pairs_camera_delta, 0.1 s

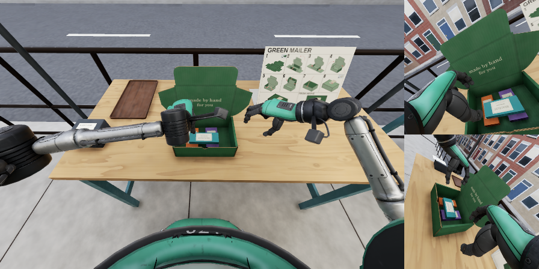R 192 -29 500, -20 44 88, -75 -64 15, 63, tips 15 8 124, 24 86 125, 6 86 126, -10 41 66, -22 39 59. L -39 -50 513, 12 34 94, 20 91 -35, 66, tips 15 -6 125, 24 -87 126, 6 -87 126, -10 -40 66, -21 -39 60. Base. Head 0 49. Camera 552, 0 -60 -80

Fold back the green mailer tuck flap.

R: position x=+1 y=+0 z=+0 rotation rx=+0.0 ry=-0.1 rz=+0.1 thumb thumb_x=+0 thumb_y=+0 thumb_z=+0 index index_x=+0 index_y=-1 index_z=+0 middle middle_x=+0 middle_y=-1 middle_z=+0 little little_x=+0 little_y=+0 little_z=+0 | L: position x=+1 y=+0 z=+0 rotation rx=+0.0 ry=-0.1 rz=+0.1 grip=-1 thumb thumb_x=+0 thumb_y=-1 thumb_z=+0 index index_x=+0 index_y=+0 index_z=+0 middle middle_x=+0 middle_y=+0 middle_z=+0 ring ring_x=+0 ring_y=+0 ring_z=+0 little little_x=+0 little_y=+0 little_z=+0 | base forward=+0 left=+0 turn_left=+0.0
